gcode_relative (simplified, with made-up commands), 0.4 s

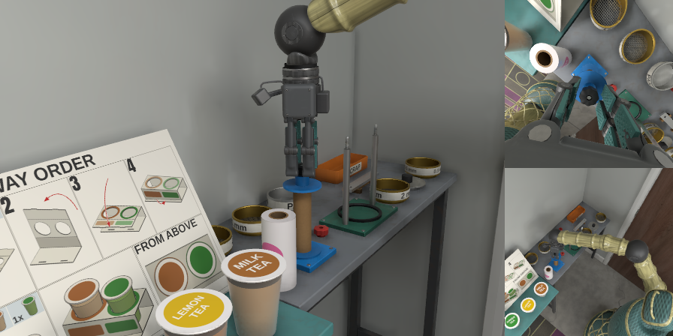R 760 97 192, -1 0 -100, 60 -80 -1, 39. Camera 167 714 462, 73 -61 -31, -65 -76 -4

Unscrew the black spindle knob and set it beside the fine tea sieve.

G91 G1 X0.1 Y0.0 Z-0.1 A0.1 B0.0 C9.4 S24.3
